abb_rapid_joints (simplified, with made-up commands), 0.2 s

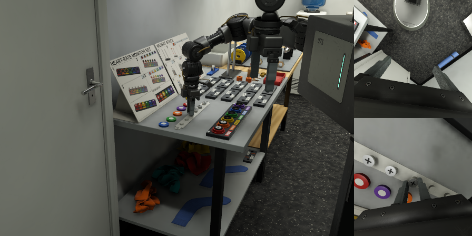R joints 87 68 -113 85 -65 1 97, 447 -574 25, 0 0 -100, -17 98 0, 25. L joints 155 13 -125 125 -39 43 -158, 371 110 385, 0 0 -100, 0 100 0, 110. Torso joints 744. Base. Camera 696 990 656, -11 -92 -39, -99 11 2
T_ROB_R: MoveAbsJ [87.0,68.2,-112.6,84.6,-64.7,1.1,96.9], v10, fine, tool0;
T_ROB_R: g_MoveTo 24.8;
T_ROB_L: MoveAbsJ [154.9,13.0,-124.6,125.3,-39.2,42.7,-157.6], v10, fine, tool0;
T_ROB_L: g_MoveTo 110.0;
Set_torso [744.4];
Set_base [0.0,0.0,0.0];

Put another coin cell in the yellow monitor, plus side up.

T_ROB_R: g_MoveTo 16.0;
Set_base [-0.1,0.0,0.0];
